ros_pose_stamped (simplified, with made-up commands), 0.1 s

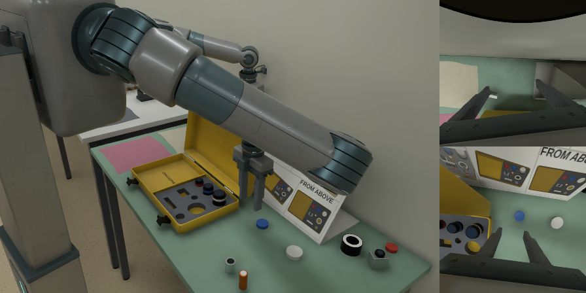R 413 -267 101, -1 0 -100, -18 -98 0, 59. L 722 28 176, 0 0 -100, 0 -100 0, 128. Base. Camera -258 -808 743, 62 63 -47, 71 -70 1
right_pose: {position: {x: 0.4131, y: -0.2666, z: 0.1014}, orientation: {x: 0.996, y: -0.092, z: -0.003, w: 0.002}}
right_gripper: {position: 0.0594}
left_pose: {position: {x: 0.7224, y: 0.0283, z: 0.1763}, orientation: {x: -1.000, y: 0.000, z: 0.001, w: 0.001}}
left_gripper: {position: 0.1280}
base: {forward: 0.0000, left: 0.0000, turn_left: 0.000}

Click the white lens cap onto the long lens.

right_pose: {position: {x: 0.4090, y: -0.3282, z: 0.0993}, orientation: {x: 0.996, y: -0.092, z: -0.003, w: 0.001}}
right_gripper: {position: 0.0619}
left_pose: {position: {x: 0.7224, y: 0.0284, z: 0.1763}, orientation: {x: -1.000, y: 0.000, z: 0.001, w: 0.001}}
